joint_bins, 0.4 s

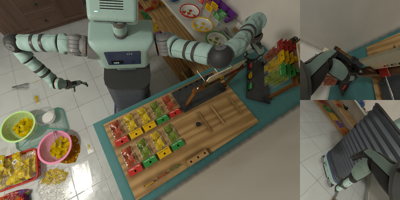R joints -29 95 -35 122 -81 41 40, 63 -379 712, 1 0 -100, -50 87 -1, 81, tips 13 -10 103, 18 89 104, 3 90 105. L joints 121 55 88 104 -50 -98 -55, 166 685 1115, 0 0 -100, -58 -82 0, 21, tips 12 -20 104, 18 -55 105, 3 -52 105. Torso joints 220. Base. Camera 655 73 1749, -40 7 -91, 8 100 4

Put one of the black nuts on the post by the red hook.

128 128 128 128 128 128 128 255 128 128 128 128 128 128 128 128 128 127 128 130 130 129 129 127 21 128 128 128 128 128 128 128 128 128 128 128 128 128
